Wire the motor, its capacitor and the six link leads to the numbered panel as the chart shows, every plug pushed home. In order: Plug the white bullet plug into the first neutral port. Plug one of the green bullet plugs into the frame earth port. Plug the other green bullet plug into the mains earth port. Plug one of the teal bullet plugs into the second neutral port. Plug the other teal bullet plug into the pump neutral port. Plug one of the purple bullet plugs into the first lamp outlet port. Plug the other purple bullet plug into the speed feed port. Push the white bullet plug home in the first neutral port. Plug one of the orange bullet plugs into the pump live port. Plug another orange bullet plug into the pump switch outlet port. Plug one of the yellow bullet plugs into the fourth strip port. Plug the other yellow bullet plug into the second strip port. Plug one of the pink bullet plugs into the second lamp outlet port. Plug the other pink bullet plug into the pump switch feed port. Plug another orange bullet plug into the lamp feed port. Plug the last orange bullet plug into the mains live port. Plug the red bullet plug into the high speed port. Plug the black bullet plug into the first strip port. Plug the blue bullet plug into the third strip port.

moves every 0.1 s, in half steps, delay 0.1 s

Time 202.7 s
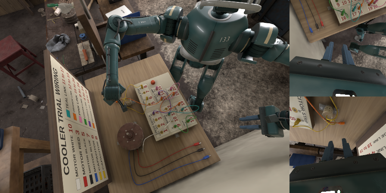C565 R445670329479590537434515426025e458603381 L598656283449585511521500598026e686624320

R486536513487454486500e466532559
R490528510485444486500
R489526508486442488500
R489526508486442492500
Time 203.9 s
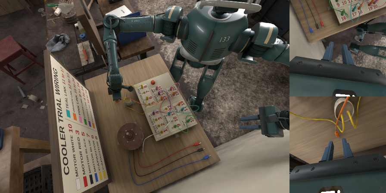C565 R438694334476597496522501402025e446618408 L598656283449585511521500598026e686624320

hold
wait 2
R500498500
hold
R500498500
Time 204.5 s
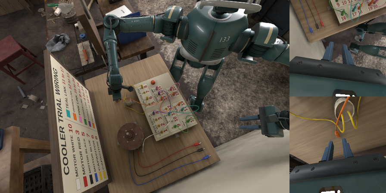C565 R438694334476597495522501402025e446618408 L598656283449585511521500598026e686624320

hold
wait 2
R496526499
R493552497
R494554499
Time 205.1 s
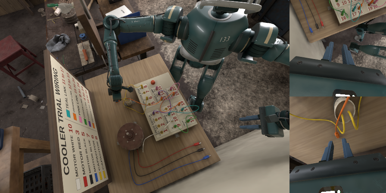C565 R438697334476597496522501402025e446619407 L598656283449585511521500598026e686624320

R494540499498498500500
R496526499
R498518500
R500510500
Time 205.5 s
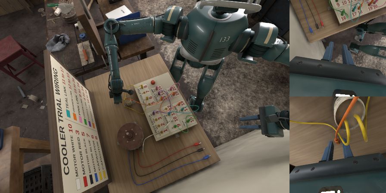C565 R437705334476597495523500403025e446622405 L598656283449585511521500598026e686624320

hold
hold
hold
R500498500500500500475
hold
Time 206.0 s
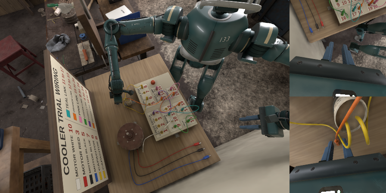C565 R437706334476597495523500403025e446622405 L598656283449585511521500598026e686624320

R500500500
hold
hold
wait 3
R506462499500502500500
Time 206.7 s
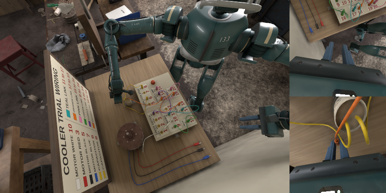C565 R437706334476597495523500403012e446622405 L598656283449585511521500598026e686624320

R514422498499504496500
R527396493496508487500
R541390491494516477500
R557390488495522470500e504470509
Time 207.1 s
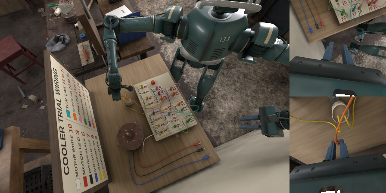C565 R441689333482598493518496402012e446619409 L598656283449585511521500598026e686624320

R571392485495528470500e506466497
R582398481498532476500e508464486
R592412480500536480500e511464470
R606428477501538482500e512464467
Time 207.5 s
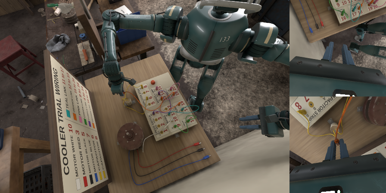C565 R456666330499600492495492400012e447612409 L598656283449585511521500598026e686624320

R615442475499538484500e514468463
R621464472495538481500e512476467
R623486470489536472500e508488476
R623514472483534460500e499510492
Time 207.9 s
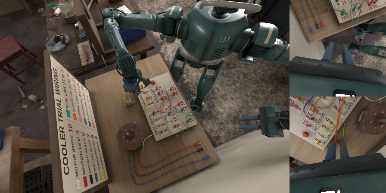C565 R482656324511599488466492406012e450605401 L598656283449585511521500598026e686624320

R621538472477534449500e489534506
R609560474473528442500e483554517
R595578477471524440500
R574592481477516449500
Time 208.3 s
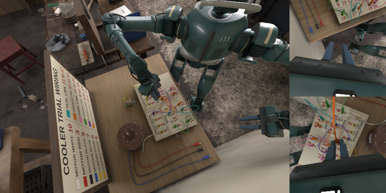C565 R507665319541585467443496418012e448611401 L598656283449585511521500598026e686624320

R556598486483510462500
R533594492491506481500
R518580497495502495500e502526479
R506550499
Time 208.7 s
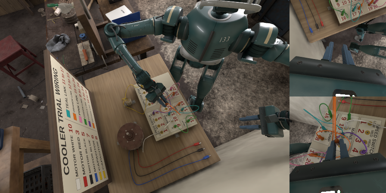C565 R518684317556571457437502422012e447624400 L598656283449585511521500598026e686624320

hold
R498504500500500500500
hold
hold
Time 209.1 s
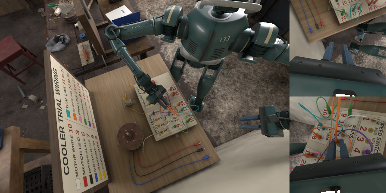C565 R518688317556570456437501422012e447626398 L598656283449585511521500598026e686624320

R500500500
hold
R502508500498498500500
R502516498
R502514498498498500500
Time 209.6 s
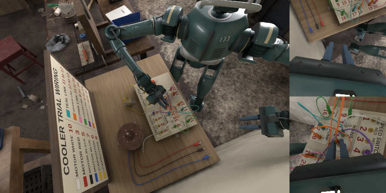C565 R518689316556570456438501422012e447626398 L598656283449585511521500598026e686624320

R500510498
R500510500
R500510500
R500514500
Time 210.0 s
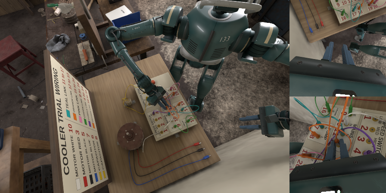C565 R518692316556570456438500421012e447628397 L598656283449585511521500598026e686624320

R500520500
R500522500
R500522500
R500524500
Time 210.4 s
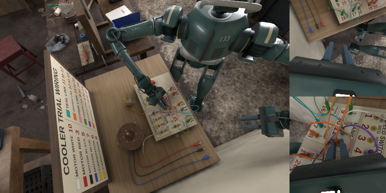C565 R518694316557569455438500421012e447629397 L598656284449585511521500598026e686624320

R500524498
hold
hold
R500510500
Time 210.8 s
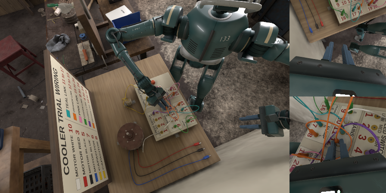C565 R518695316557569455438500421012e447630397 L598656284449585511521500598026e686624320

R500504500
R500502500
hold
hold
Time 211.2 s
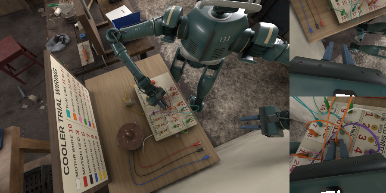C565 R518695316557569456438500421012e447629397 L598656283449585511521500598026e686624320

hold
R500502500500500500513 L500500500500500500507
hold
hold
hold
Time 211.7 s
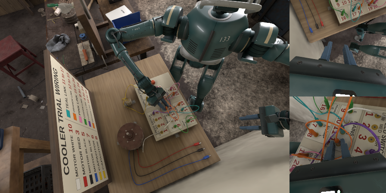C565 R518695316557569456438500421022e447629397 L598656283449585511521500598033e686624320

R493480505502502500500 L485508495500500498500
R478446516504504501500 L456520483499500496500
R466414524513516504500e494452546 L434532473497500482500
R462396527527536505500e499434541 L423540467493498461500
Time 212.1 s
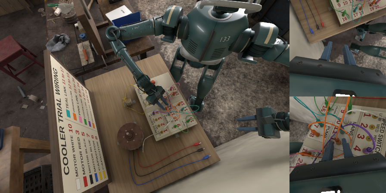C565 R516690318556570456437501422025e446627401 L594658282450586511521500598033e683624316

R460396525538552507500e505432528 L425542467490496443500e364464419
R452400525542564509500e509436519 L428542470488496433500e339456427
R440414529539570511500e509440519 L434540471485496429500
R427430533535574512500 L438544472485496427500
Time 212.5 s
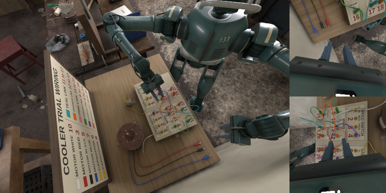C565 R507668323536583458414513451025e447613408 L578667274486599506519497598033e655617299

R413448536529576513500 L442548474483498428500
R401466538521576517500 L445554475484498432500
R399480540515570516500 L449556479485498438500
R407492537508556513500 L458556483487498451500
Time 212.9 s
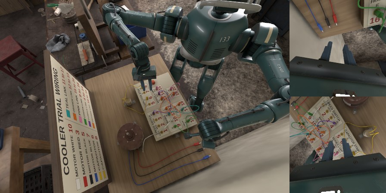C565 R489656331506594465401508506025e448606414 L566678268538593497515497599033e614617296

R415500533504542511500e498512537 L465556486489498463500
R418504533503528508500 L474560490493500475500
R422508530 L481566493
R445510522 L491550495
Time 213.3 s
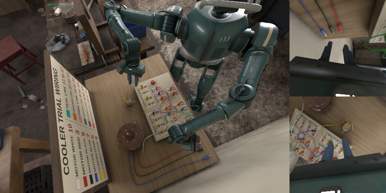C565 R470655338488595470408500538025e447610423 L558690265563577492513499599033e586630306

R477506510500500502500 L497522496
hold
hold
L508514499500498500500
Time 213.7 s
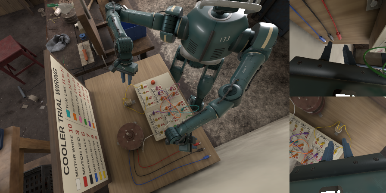C565 R463656341487595470408500539025e447614427 L556696265564577491514499599033e582635309

L514526498
L518532497500498500500
L516532497
L514532498500498500500
